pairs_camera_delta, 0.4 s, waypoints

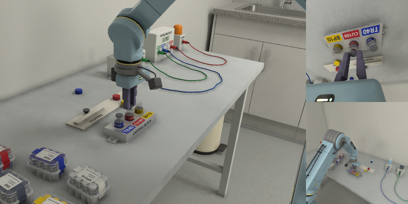R -66 5 819, -5 91 42, -49 34 -80, 17. Camera 424, 6 -90 -42

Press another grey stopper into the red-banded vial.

position x=+1 y=-6 z=-3 rotation rx=+0.2 ry=-0.3 rz=+0.5 grip=-17
